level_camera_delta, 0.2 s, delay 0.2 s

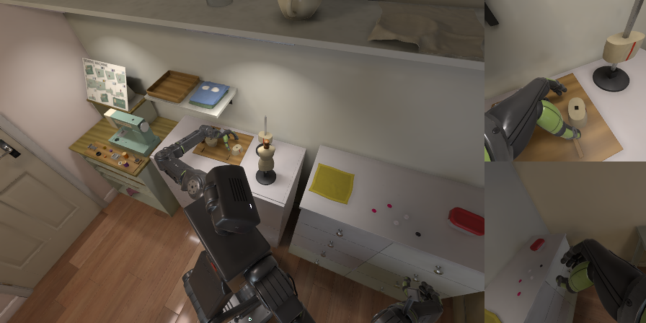R 472 808 116, 33 58 74, 91 1 -41, 27, tips 15 26 124, 21 68 126, 4 68 125, -12 68 121, -28 71 110. L -140 1070 958, 38 90 -20, -44 -2 -90, 87, tips 15 4 124, 24 -98 125, 7 -98 125, -10 -41 65, -21 -39 59. Base. Camera 1147, -6 80 60, 100 7 0

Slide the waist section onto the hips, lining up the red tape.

R500500500500500500501t500500500i500501500m500500500r500500500l500500500 L497498487500465501501t500500500i500500500m500500500r500501501l500500500
